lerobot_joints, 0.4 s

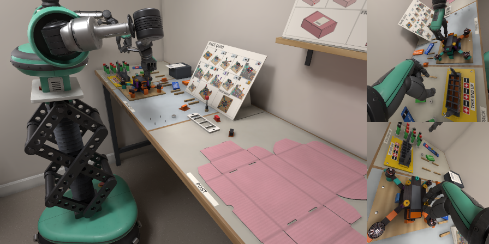R joints 104 26 -113 109 74 -35 29, 419 75 91, 1 0 -100, 45 89 0, 5, tips 14 36 124, 24 56 125, 6 57 125, -10 40 62, -21 40 56. L joints 71 102 -67 118 117 -58 -41, 384 353 185, 0 0 -100, -64 77 0, 21, tips 15 -22 125, 15 -72 125, 6 -44 75, -10 -40 66, -21 -39 60. Torso joints 292. Base. Camera 3 -1163 494, 40 79 -47, 89 -46 -1
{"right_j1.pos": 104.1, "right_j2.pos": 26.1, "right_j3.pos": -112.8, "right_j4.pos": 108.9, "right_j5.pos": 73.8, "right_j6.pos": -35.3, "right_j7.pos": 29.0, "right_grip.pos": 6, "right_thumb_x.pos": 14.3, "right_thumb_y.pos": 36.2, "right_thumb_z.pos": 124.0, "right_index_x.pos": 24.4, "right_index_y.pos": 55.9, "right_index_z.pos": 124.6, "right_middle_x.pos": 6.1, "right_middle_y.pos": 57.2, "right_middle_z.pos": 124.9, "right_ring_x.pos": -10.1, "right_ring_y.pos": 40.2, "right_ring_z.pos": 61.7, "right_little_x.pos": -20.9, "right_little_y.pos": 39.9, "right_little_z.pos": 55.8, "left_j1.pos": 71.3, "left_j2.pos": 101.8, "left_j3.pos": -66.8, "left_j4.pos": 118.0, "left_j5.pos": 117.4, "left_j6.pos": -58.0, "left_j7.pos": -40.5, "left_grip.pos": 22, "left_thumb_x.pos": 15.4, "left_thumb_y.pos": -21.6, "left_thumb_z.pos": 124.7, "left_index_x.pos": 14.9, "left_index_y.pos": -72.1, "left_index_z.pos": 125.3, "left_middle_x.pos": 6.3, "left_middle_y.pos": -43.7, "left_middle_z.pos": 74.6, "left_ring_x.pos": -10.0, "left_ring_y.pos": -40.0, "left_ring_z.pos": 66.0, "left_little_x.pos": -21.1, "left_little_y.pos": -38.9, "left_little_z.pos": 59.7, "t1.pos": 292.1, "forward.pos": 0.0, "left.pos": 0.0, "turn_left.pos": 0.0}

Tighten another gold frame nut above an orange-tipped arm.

{"right_j1.pos": 103.8, "right_j2.pos": 25.6, "right_j3.pos": -112.3, "right_j4.pos": 110.4, "right_j5.pos": 66.6, "right_j6.pos": -38.5, "right_j7.pos": 40.6, "right_grip.pos": 0, "right_thumb_x.pos": 16.7, "right_thumb_y.pos": 52.9, "right_thumb_z.pos": 117.9, "right_index_x.pos": 22.6, "right_index_y.pos": 49.1, "right_index_z.pos": 121.9, "right_middle_x.pos": 6.0, "right_middle_y.pos": 49.2, "right_middle_z.pos": 121.2, "right_ring_x.pos": -10.0, "right_ring_y.pos": 41.0, "right_ring_z.pos": 57.0, "right_little_x.pos": -21.3, "right_little_y.pos": 41.0, "right_little_z.pos": 52.4, "left_j1.pos": 71.3, "left_j2.pos": 101.9, "left_j3.pos": -66.8, "left_j4.pos": 118.0, "left_j5.pos": 117.5, "left_j6.pos": -58.0, "left_j7.pos": -40.5, "left_grip.pos": 22, "left_thumb_x.pos": 15.5, "left_thumb_y.pos": -21.6, "left_thumb_z.pos": 124.8, "left_index_x.pos": 15.1, "left_index_y.pos": -71.9, "left_index_z.pos": 125.3, "left_middle_x.pos": 5.4, "left_middle_y.pos": -43.8, "left_middle_z.pos": 75.2, "left_ring_x.pos": -10.1, "left_ring_y.pos": -40.1, "left_ring_z.pos": 66.5, "left_little_x.pos": -20.8, "left_little_y.pos": -38.9, "left_little_z.pos": 59.7, "t1.pos": 292.1, "forward.pos": 0.1, "left.pos": 0.1, "turn_left.pos": 0.0}
